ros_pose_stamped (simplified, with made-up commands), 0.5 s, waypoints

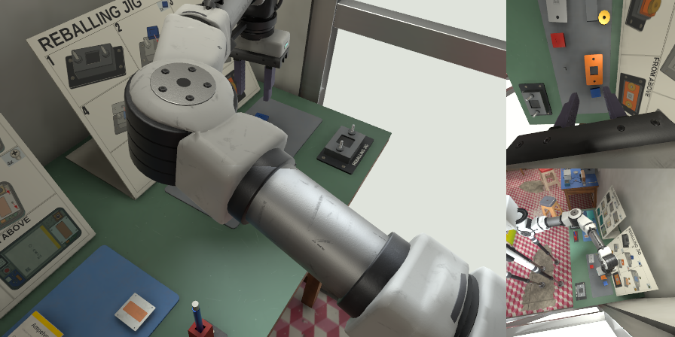R 681 -420 118, -1 -1 -100, 100 6 -1, 44. Base. Camera 422 143 546, 29 -63 -72, -90 -44 3
pose: {position: {x: 0.6815, y: -0.4203, z: 0.1182}, orientation: {x: -0.684, y: -0.729, z: 0.006, w: 0.001}}
gripper: {position: 0.0445}
base: {forward: 0.0000, left: 0.0000, turn_left: 0.000}

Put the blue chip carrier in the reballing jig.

pose: {position: {x: 0.6814, y: -0.4200, z: 0.1185}, orientation: {x: -0.684, y: -0.729, z: 0.006, w: 0.001}}
base: {forward: 0.0171, left: -0.0371, turn_left: -0.042}
